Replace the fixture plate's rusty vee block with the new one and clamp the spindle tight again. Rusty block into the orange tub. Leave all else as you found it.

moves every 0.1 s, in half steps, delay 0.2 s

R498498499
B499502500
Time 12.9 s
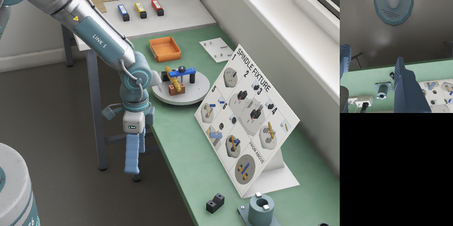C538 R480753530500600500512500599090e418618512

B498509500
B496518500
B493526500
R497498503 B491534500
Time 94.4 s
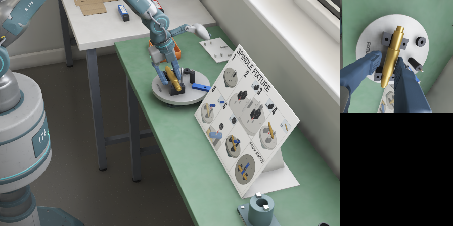C538 R507791672529595508591470529035e429659642

R512436493494486500500
R545448490485470500500
R576484483475450501500
R594514480466438501500
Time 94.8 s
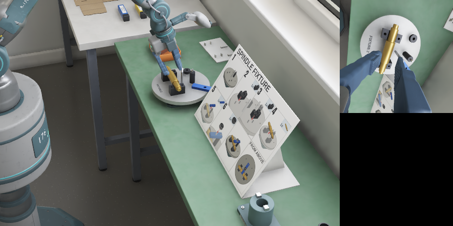C538 R509779671529595508588471537035e424654639

R598524479465436500500
R596528478467438499500
R592534479469440499500
R572542484475452499500
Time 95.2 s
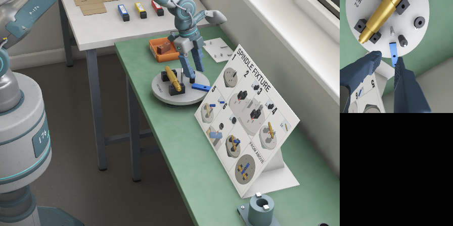C538 R530782667526596496562486578035e435666641

R540546491486474498500
R516536496495490496500
R502516499
hold
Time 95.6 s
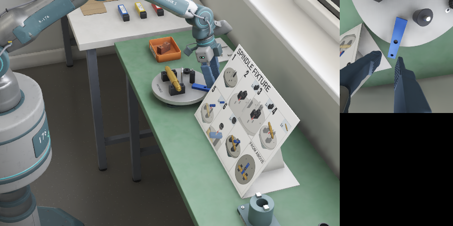C538 R543792664528595489536500593035e445682644

hold
hold
R495504496
R493512496500498500496
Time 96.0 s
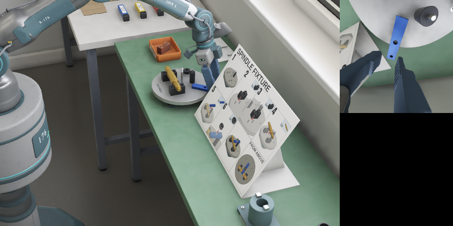C538 R543793664529595490536499593035e446683644

R495522496
R496526499500500500493
R497522497
R495516496
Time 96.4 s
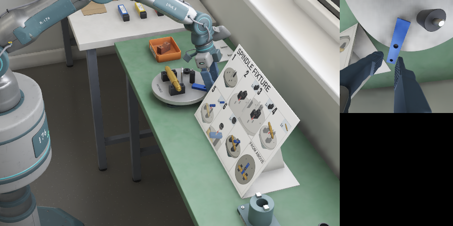C538 R542798664529595490535500594028e447685644

R497506495
R499500498501500498500
hold
R496496499500500500472
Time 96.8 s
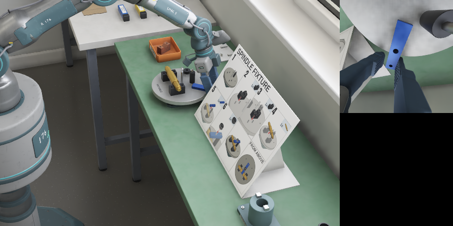C538 R542801664529595490535499594028e448686644

hold
hold
hold
hold
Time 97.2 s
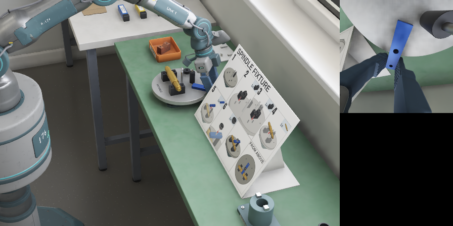C538 R542800664529595489535500594021e448686644

hold
R498482499
R498466499
R491440502500494500500
R481422509500486500500
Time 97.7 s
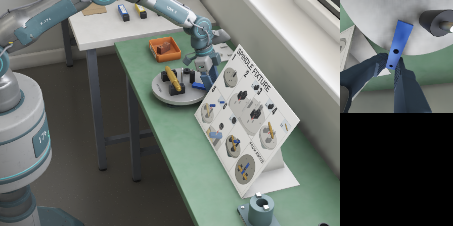C538 R542798664529595489535499594021e447686644

R459416526500468500500
R439428538500450500500
R423446550499436502500
R418466553501430502500
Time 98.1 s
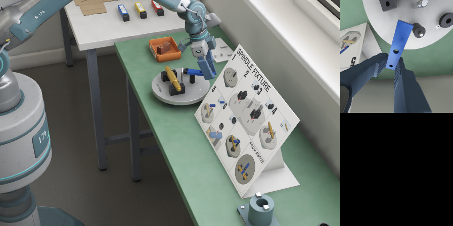C538 R534781669532595496512500599021e437669643

R433494543501444502500
R457516527501466502500
R480518511499484502500
hold
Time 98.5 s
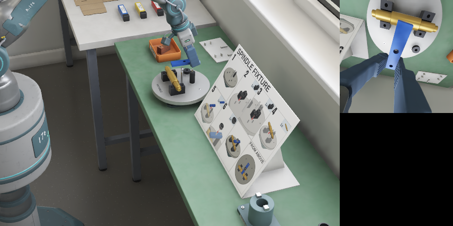C538 R521778678531595508474500597021e430661642

R496496499
hold
hold
hold
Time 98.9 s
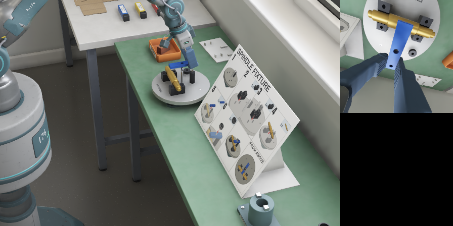C538 R520780679530595509470500595021e430661643

R499502498502498501500
R498508499
R497514497500498500500
R496518499
R498520499
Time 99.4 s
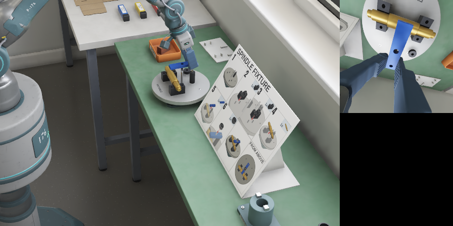C538 R520781679529595510469499595021e431662643

R498520499
R499520498
R497518497
R499510498
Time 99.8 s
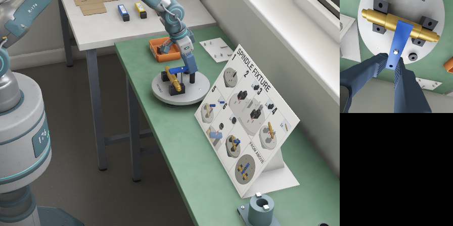C538 R520786679529595510469499595021e433664644

hold
hold
R498500499500500500510
hold
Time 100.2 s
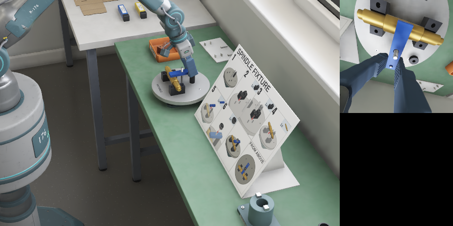C538 R520789679529595510469499595021e434665644

hold
hold
R496494499
R496490501
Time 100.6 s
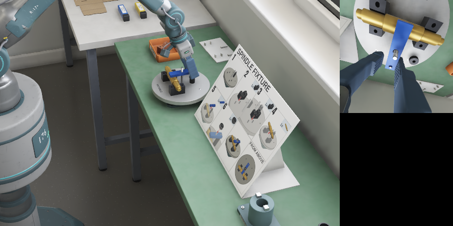C538 R520790679529595510469500595031e434666644

R498482501
R498472501
R498466499
R498466499
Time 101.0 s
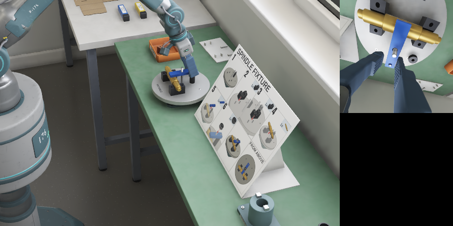C538 R520787679529595510469500595031e433665644

R494470505497488503500
R487472515491466510500
R481486528487446515504
R477506537482430520500
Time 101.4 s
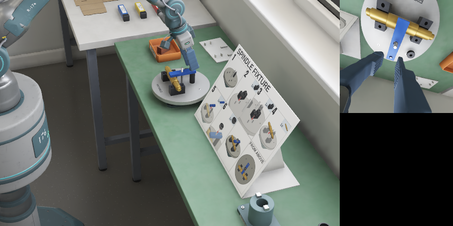C538 R519781680527596510462501593031e431662644

R474522538479424521508
R474528538481422522500
R479536529484436518500
R487546517490462512500
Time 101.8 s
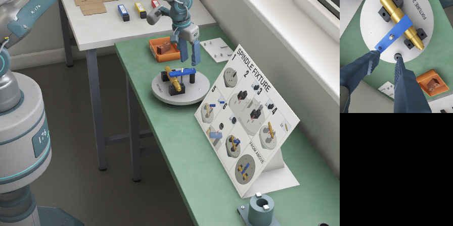C538 R514784689506600505416503554039e436671650

R492540506496484505500
hold
R496500499500500500500
R499496498
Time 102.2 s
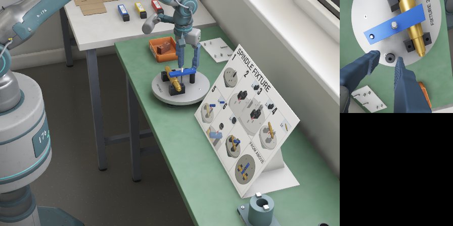C538 R512792692500600500407500538039e439678654

hold
hold
R500506500
R504514501500500500497
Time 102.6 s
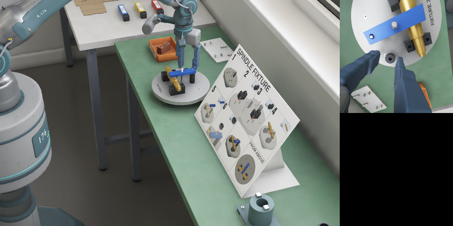C538 R512792692500600500407500538039e439679654

R502518501
R500518500501500498494
R499516498
R501514496
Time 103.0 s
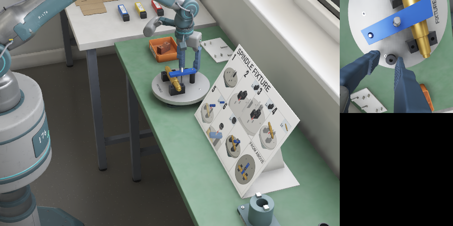C538 R513796692500600500407500538039e441682655

R501508496
hold
hold
R496496499500500500467
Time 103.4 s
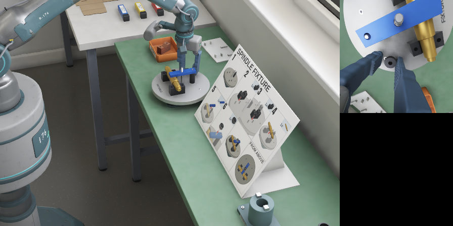C538 R514799692500600500407500538033e441683655

hold
R498496499
hold
hold
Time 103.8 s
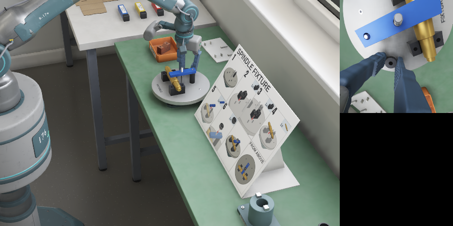C538 R513799692500600500407500538025e441683655

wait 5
R496488499
R497474497500498500500
R498448493500488500500
R497428489500474500500
R494430477500450500500
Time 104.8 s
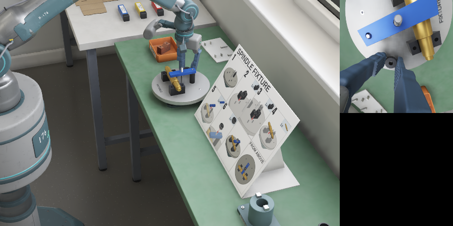C538 R513795692500600500407500536025e440680654

R493450467500428500500
R494468463498418501500
R494476463498418501500
R492478464498418499500
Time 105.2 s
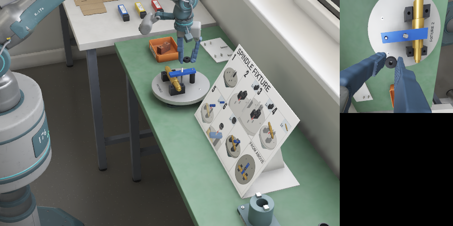C538 R513783687501600501400501494025e437672650

R492476462500416500500
R492476462500416500500
R494478463498418499500
R494476465498418499500
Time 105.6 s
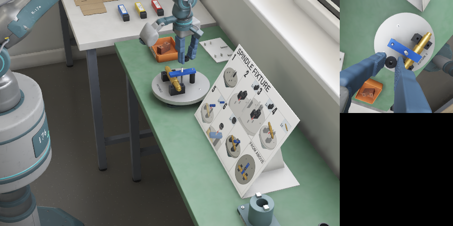C538 R512778679500600500424500435025e434667645

R493480467500422500500
R495498474500440500500
R497514482498462499500
R497514491498482499500
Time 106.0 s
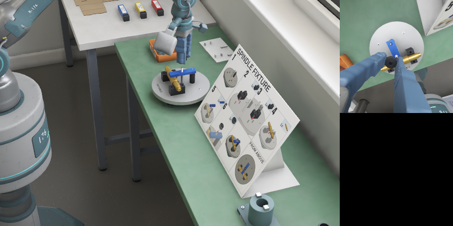C538 R511775672501600500474500404025e433663642

hold
R497496497
hold
hold
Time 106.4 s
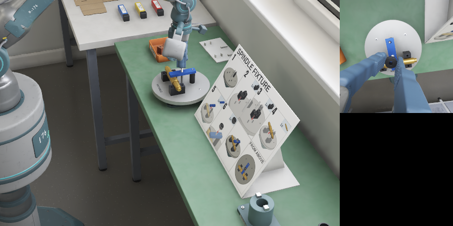C538 R511778670501600499485499401025e433664642

hold
R499504498
R501512498502500501500
R501514498
R499512498
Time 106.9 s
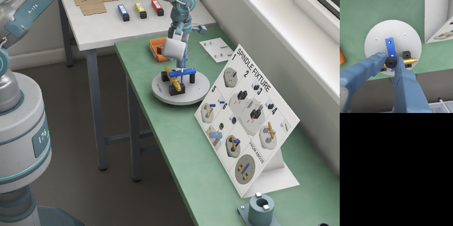C538 R511779670501600499485499401025e434665642

R496510499
R496514499
R496520499
R496524499
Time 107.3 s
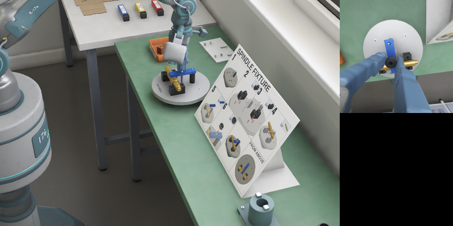C538 R511781670501600500485500401025e435666642

hold
hold
R494500500501548498500
R489502503501598498500
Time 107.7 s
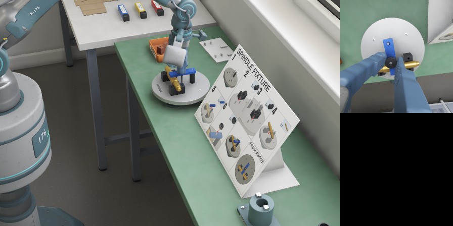C538 R511784670500600500485500401025e436667642

R490502505500616500500
R490502507502618501500
R493502508502618501500
R495502511502618501500
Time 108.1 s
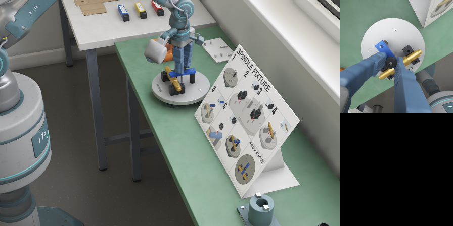C538 R509784671501600499434500425025e435666643

R499502510502616501500
R501502511502616501500
R503502509502618499500
R506502508501618498500
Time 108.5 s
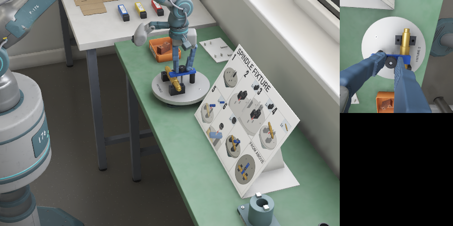C538 R508784674500600499401500515025e435667644

R508502507501618498500
R509502505501618498500
R512502501501616498500
R511502499501616498500
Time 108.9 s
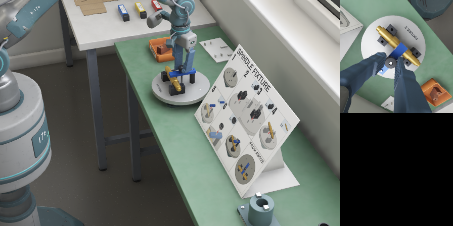C538 R510784676499600500450500587025e436669645

R511502497499618498500
R510502493499618498500
R509502490499618498500
R507502490499616498500
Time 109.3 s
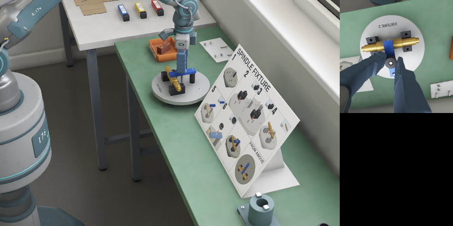C538 R512784676499600500536500593025e437670645

R506502487498616499500
R504502487498618499500
R500502485496618499500
R498502487496608499500
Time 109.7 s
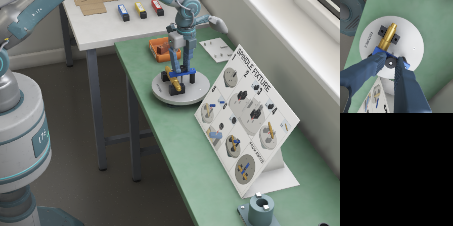C538 R514784674500600501595500531025e438671644

R498500491498568499500
hold
R499500498
R499500498500502500500
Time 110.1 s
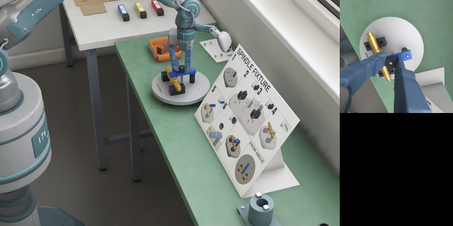C538 R514784672500600501596500471025e438670643

hold
R499502498500500500510
R501500498500500500508
R502500499500492500500
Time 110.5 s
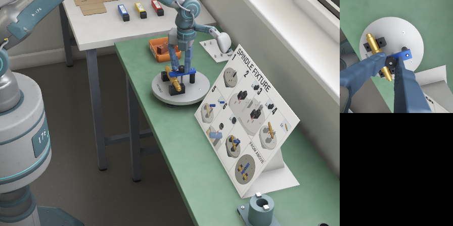C538 R514784672500600500595500469025e438670643

R503500503500452500500
R499496510500408500500
R494494513500386500500
R492496512500382500500
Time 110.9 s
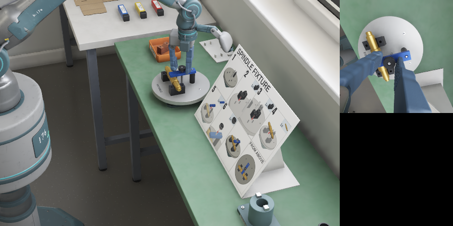C538 R515785673500600500599500484033e438671643

R490496512502384501500
R487496509502384501500
R486496506502384501500
R484498504502384501500
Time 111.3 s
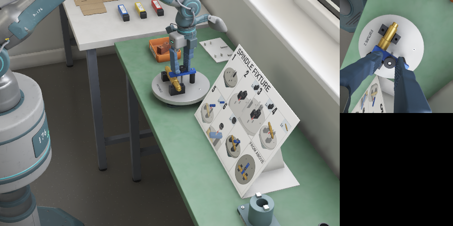C538 R514785676500600499576500565033e438671645

R483498501502384501500
R484496497502384501500
R483496493502384501500
R484496491500384500500
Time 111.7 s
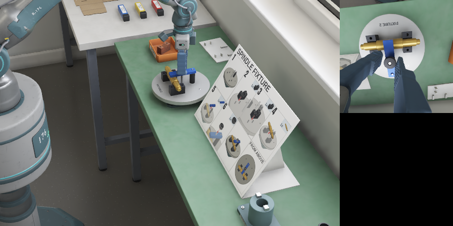C538 R511785677500600500497500600033e436669646

R487498488500384500500
R489496486499384502500
R492498485499384502500
R494498484500384500500
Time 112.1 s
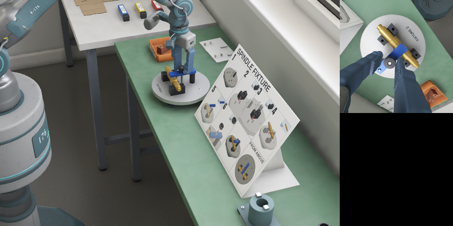C538 R508785676501600500420500560033e435667645

R499498483500384500500
R503496484500384500500
R504496487500384500500
R506498487500384500497
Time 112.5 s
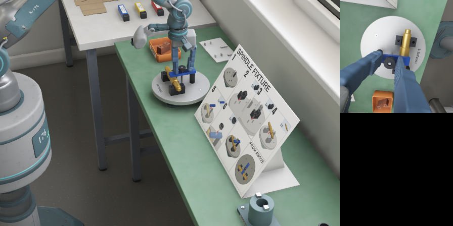C538 R508785672500600501406500465033e435666643

R509498490498384499500
R512498493499392498500
R507496496501434498467
R501496496500478500500
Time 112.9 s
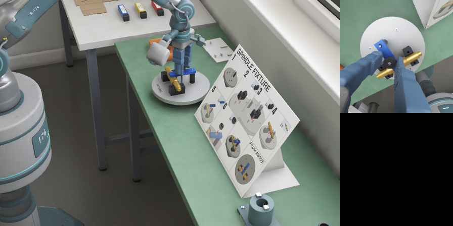C538 R510785670500600500457500410033e436667642

hold
R495496496501510498500
R492496500501552498500
R487496502500594500500
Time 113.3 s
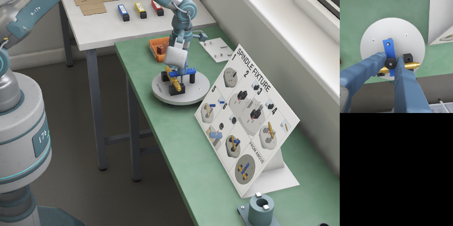C538 R511785670500600500486500401025e436667642

R486496506500614500500
R487496509500616500500
R491496510502616501500
R493496510502616501500
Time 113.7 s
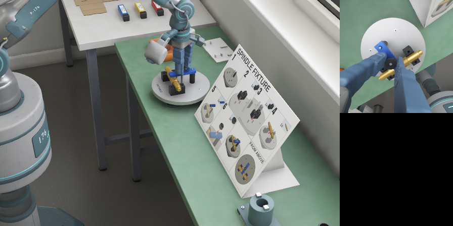C538 R509785671501600499433500426025e435666643

R497496512502616501500
R499496512502616501500
R503496511502616499500
R505496510501616498500
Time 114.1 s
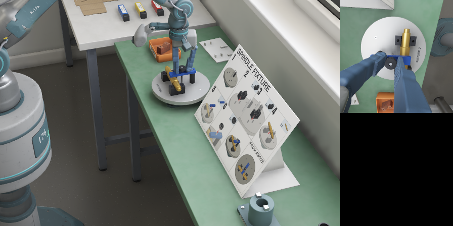C538 R508785674500600499401500516025e435667644

R508496509501616498500
R509496505501616498500
R512496503501616498500
R513496500499616498500
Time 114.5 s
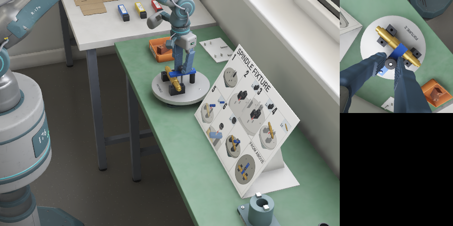C538 R509785676499600499441500581025e436668645

R511496497499616498500
R512496495499616498500
R511496491499614498500
R508496488497614497500
